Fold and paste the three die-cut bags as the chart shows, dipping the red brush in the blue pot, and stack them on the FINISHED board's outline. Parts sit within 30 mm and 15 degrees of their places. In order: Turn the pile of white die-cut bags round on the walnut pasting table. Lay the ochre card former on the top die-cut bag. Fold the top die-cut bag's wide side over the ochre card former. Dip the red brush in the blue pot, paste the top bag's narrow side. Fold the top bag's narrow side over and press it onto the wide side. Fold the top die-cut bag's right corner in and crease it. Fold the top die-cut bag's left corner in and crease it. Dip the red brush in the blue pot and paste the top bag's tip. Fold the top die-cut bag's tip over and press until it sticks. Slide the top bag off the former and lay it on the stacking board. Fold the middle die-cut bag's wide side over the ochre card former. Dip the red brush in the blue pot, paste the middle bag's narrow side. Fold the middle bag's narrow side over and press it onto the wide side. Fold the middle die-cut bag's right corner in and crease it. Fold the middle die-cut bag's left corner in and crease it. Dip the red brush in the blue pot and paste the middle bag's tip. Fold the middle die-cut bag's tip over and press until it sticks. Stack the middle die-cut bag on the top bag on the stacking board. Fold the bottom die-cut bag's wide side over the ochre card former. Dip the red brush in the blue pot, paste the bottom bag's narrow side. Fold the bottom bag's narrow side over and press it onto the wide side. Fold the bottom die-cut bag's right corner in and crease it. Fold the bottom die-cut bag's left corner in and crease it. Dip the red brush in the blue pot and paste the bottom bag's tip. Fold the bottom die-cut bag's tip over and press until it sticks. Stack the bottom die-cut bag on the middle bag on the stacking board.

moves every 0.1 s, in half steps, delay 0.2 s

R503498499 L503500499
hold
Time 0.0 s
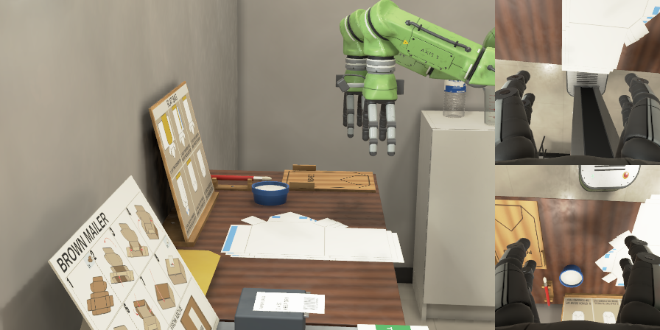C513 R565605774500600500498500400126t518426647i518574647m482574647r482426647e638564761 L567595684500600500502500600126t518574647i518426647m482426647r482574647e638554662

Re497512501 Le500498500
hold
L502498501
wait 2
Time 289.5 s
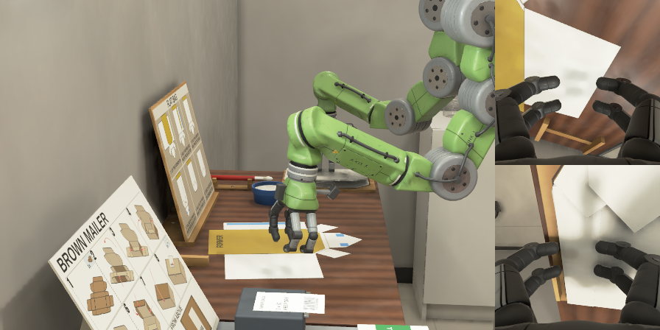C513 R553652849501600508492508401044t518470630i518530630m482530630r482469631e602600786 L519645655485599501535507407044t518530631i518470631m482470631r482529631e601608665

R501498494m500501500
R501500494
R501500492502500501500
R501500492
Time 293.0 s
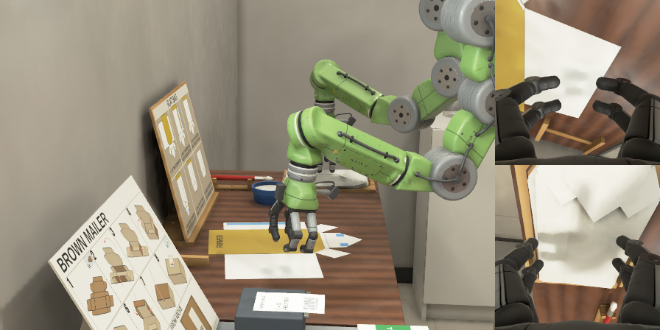C513 R549643834500600500508500400113t518435647i518564647m482564647r482436647e603597781 L519645655485599501535507407044t518530631i518470631m482470631r482529631e601608665

R490496421498462499500
R490498419497462501500
R493498418497462501500
R494498416500462500500
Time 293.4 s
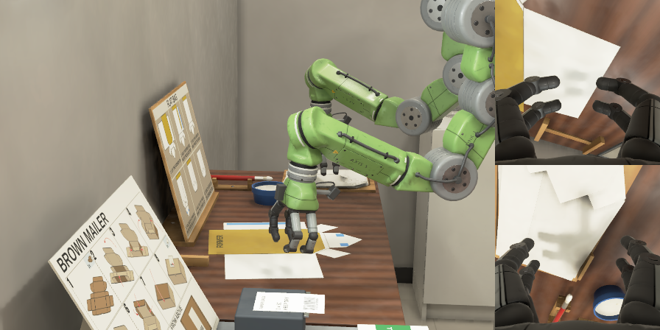C513 R546641817500600500536500407120t518432646i518568647m482568647r482432647e607597774 L519645655485599501535507407044t518530631i518470631m482470631r482529631e601608665

R494500416500462500500
R495500419497462501500
R495500419497462501500
R495500419498462499500
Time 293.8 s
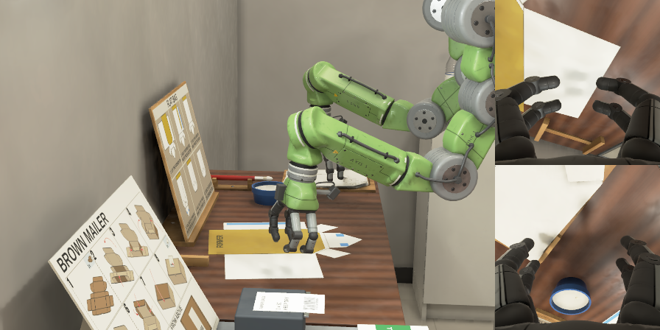C513 R544641799500600501561501421120t518432646i518568647m482568647r482432647e612598768 L519645655485599501535507407044t518530631i518470631m482470631r482529631e601608665

R493500418498462499500e508506493
R493500418497462501500e505506494
R491500417497462501500e500506496
R489500418500462500500
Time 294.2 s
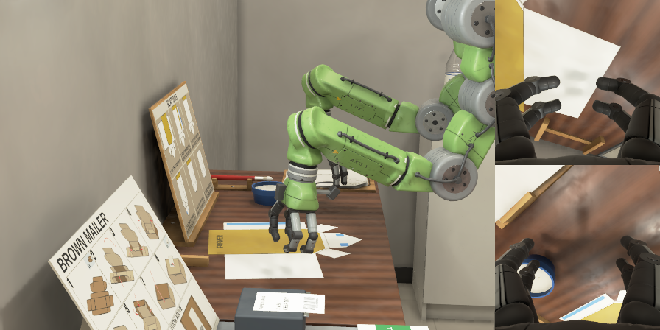C513 R543641781500600500581500441120t518432646i518568647m482568647r482432647e615599766 L519645655485599501535507407044t518530631i518470631m482470631r482529631e601608665

R485502421500462500500
R483504422497464501500
R481506421497464501500
R481506421498462499500
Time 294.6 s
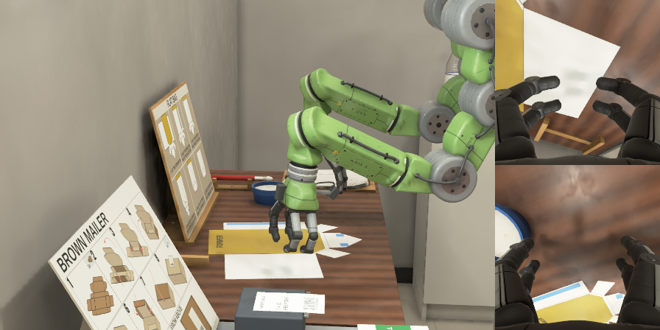C513 R540641764500600501594500466120t518432646i518568647m482568647r482432647e614599764 L519645655485599501535507407044t518530631i518470631m482470631r482529631e601608665

R478506422498462499500
R477506424497462501500
R485504450499474502500
R496502480
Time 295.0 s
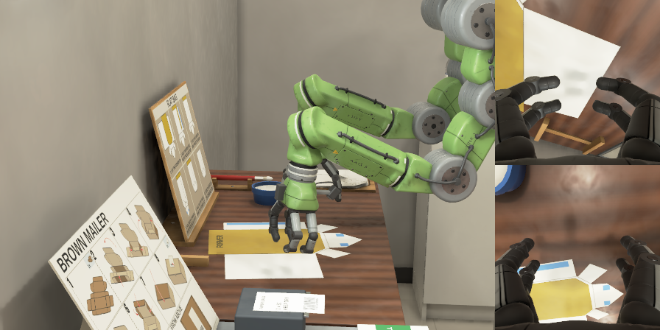C513 R535643747501600500600499494120t518432646i518568647m482568647r482432647e608600762 L519645655485599501535507407044t518530631i518470631m482470631r482529631e601608665

hold
hold
hold
hold
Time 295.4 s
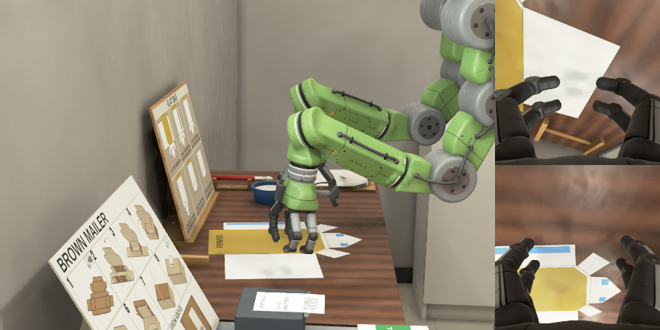C513 R533643740500600501600500505120t518432646i518568647m482568647r482432647e605600760 L519645655485599501535507407044t518530631i518470631m482470631r482529631e601608665

L502498501
R501500503
L503498503
hold
hold
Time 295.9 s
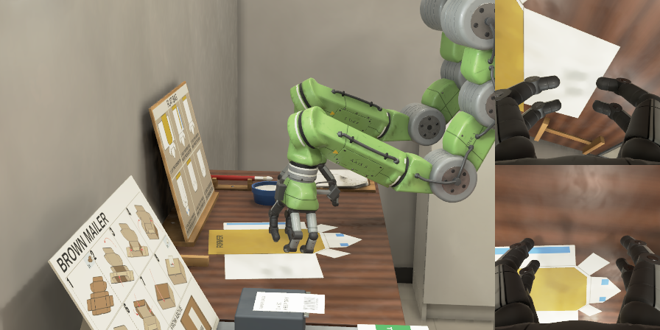C513 R533643740500600500600500505120t518432646i518568647m482568647r482432647e605600760 L519645655485599501535507407044t518530631i518470631m482470631r482529631e601608665

hold
R468508499 L476516480
R432518496 L449532462
R416522493 L437540454502498501500
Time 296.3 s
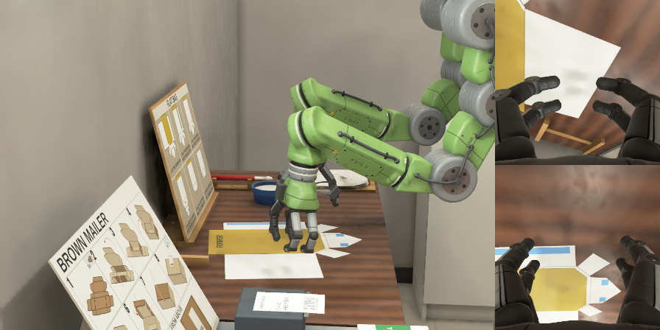C513 R533643740500600500600500505120t518432646i518568647m482568647r482432647e605600760 L520645655485599501535507407044t518530631i518470631m482470631r482529631e601608665

R416522491 L442538458
R417520493499498502500 L465532475499498502500
R427518496 L490524493
R457520498 L504516502
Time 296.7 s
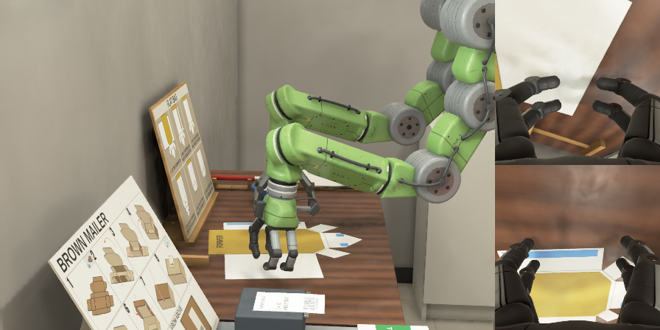C513 R517648739501600500600499505120t518432646i518568647m482568647r482432647e590599757 L508653647485599502536508407044t518530631i518470631m482470631r482530631e591608662

R487520501 L504508502
R500518500 L504504502
R502514501
hold
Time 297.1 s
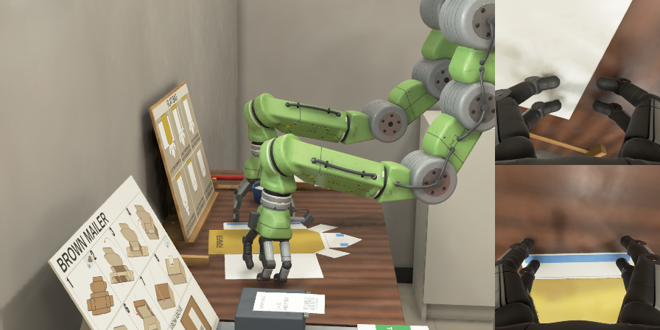C513 R506653738501600500600499506120t518432646i518568647m482568647r482432647e581597756 L506657646484599501536507407044t518530631i518470631m482470631r482530631e590608661

hold
Rm500499500 L500502504t501500500
R504506502 L500502509
L501502513
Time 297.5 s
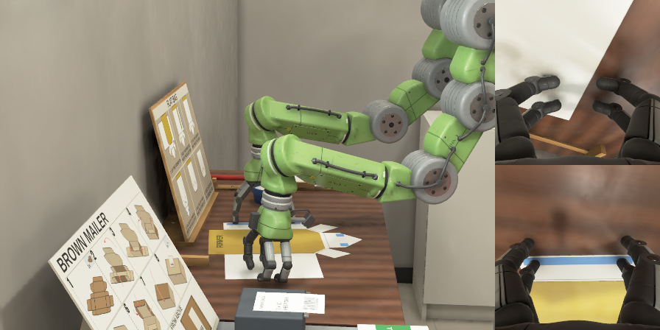C513 R506654738500600500600500506120t518432646i518568647m482569647r482432647e581598756 L506657646484599501536507407044t518530630i518470631m482470631r482530631e590608662

Ri500499500 L501500513502500501500
Rm500498500 L501494507513500506500
L503488503525500509500
L504484502525500509500t500498500
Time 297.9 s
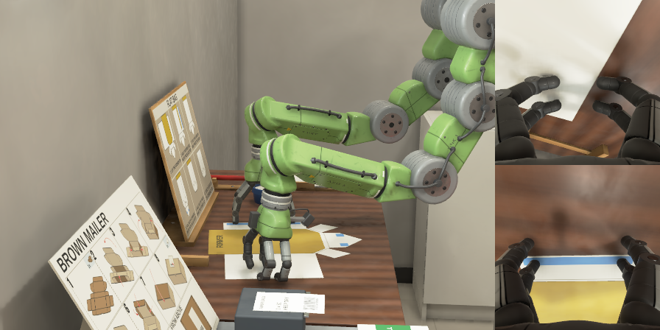C513 R506654738500600500600500506120t518432646i518569647m482569646r482432647e581598756 L506657648484599501536507407045t519531630i518470631m482470631r482530631e590609662

Rm500498501 L503480503516500507500t500497500
L500466509509500504500t499496500
Rr500501500 L501448513
Ri500498500m500497501 L501434522498500499500t499498499
